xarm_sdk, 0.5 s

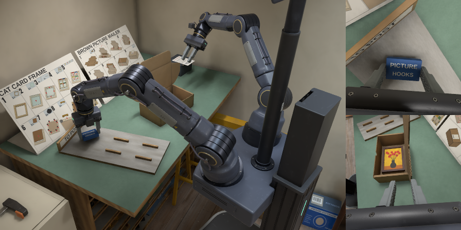R 585 -247 1079, 0 71 -71, 100 0 0, 30. L 615 353 925, 8 -2 -100, -28 -96 0, 69. Base. Camera -393 897 1803, 56 -59 -58, -73 -68 0
right.set_servo_cartesian([584.9, -247.3, 1078.5, -179.9, -44.9, 89.7])
right.set_gripper_position(235)
left.set_servo_cartesian([614.5, 352.6, 925.1, 180.0, -5.0, -16.4])
left.set_gripper_position(531)
base.move(0.0, 0.0, 0.0)

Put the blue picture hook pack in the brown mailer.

right.set_servo_cartesian([584.4, -247.5, 1078.8, -179.9, -44.9, 89.8])
left.set_servo_cartesian([584.3, 307.9, 1002.3, 180.0, -5.1, -12.9])
left.set_gripper_position(513)
